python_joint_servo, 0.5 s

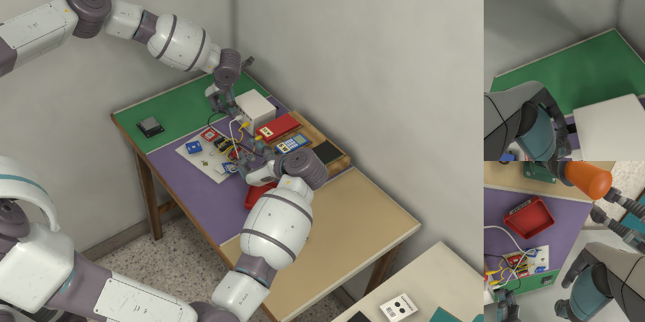R joints 46 28 -30 88 -82 89 -21, 676 -27 214, 22 97 -6, -65 10 -75, 12, tips 21 35 153, 23 81 155, 9 54 93. L joints 97 28 -122 63 -91 70 -35, 813 282 45, 14 -31 -94, 25 -91 34, 0, tips 24 -49 134, 28 -64 135, 9 -56 79. Torso joints 552. Base. Camera 87 -815 1234, 40 55 -74, 82 -58 1
right.servo_j([0.803, 0.485, -0.522, 1.531, -1.424, 1.548, -0.364])
right.gripper.move(0.012)
right.move_thumb(0.021, 0.035, 0.153)
right.move_index(0.023, 0.081, 0.155)
right.move_middle(0.009, 0.054, 0.093)
left.servo_j([1.690, 0.492, -2.133, 1.098, -1.582, 1.226, -0.617])
left.gripper.move(0.000)
left.move_thumb(0.024, -0.049, 0.134)
left.move_index(0.028, -0.064, 0.135)
left.move_middle(0.009, -0.056, 0.079)
torso.move(0.552)
base.move(0.000, 0.000, 0.000)

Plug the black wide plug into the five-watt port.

right.servo_j([0.808, 0.480, -0.525, 1.513, -1.424, 1.551, -0.371])
right.move_index(0.023, 0.082, 0.155)
left.servo_j([1.672, 0.465, -2.123, 1.029, -1.568, 1.231, -0.656])
left.move_thumb(0.028, -0.072, 0.118)
left.move_index(0.033, -0.041, 0.119)
left.move_middle(0.009, -0.056, 0.078)
